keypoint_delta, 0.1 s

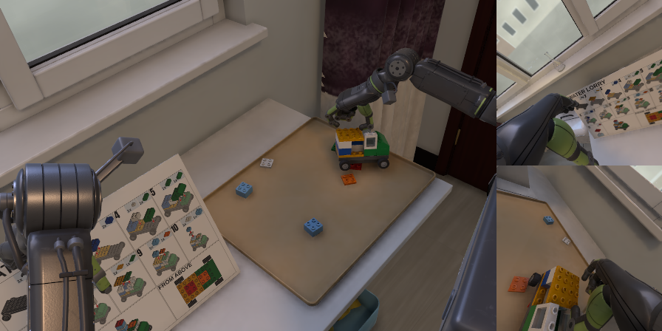R 198 745 928, -2 100 1, -96 -2 29, 31, tips 15 15 108, 16 79 108, 7 43 74, -10 40 66, -21 39 59. L -277 469 339, 0 100 0, 84 0 -54, 96, tips 15 12 123, 21 -106 124, 4 -106 125, -13 -107 122, -28 -104 102. Base. Camera 835, -6 67 74, 100 9 0

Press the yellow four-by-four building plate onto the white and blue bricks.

R500503499504500499495499501t500500500i500500500m500500500r500500499l500500500 L500500500500500500500500500 B500500500
